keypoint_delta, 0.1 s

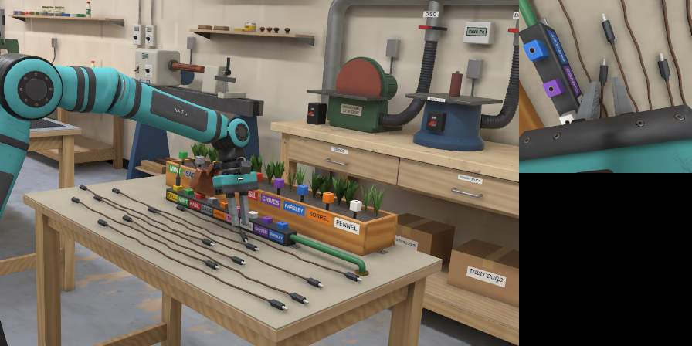R -22 455 1462, 18 96 -23, -80 1 -60, 21. Camera 505, 1 22 98, 100 -6 0

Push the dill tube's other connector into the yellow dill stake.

R515505490485506507478506519
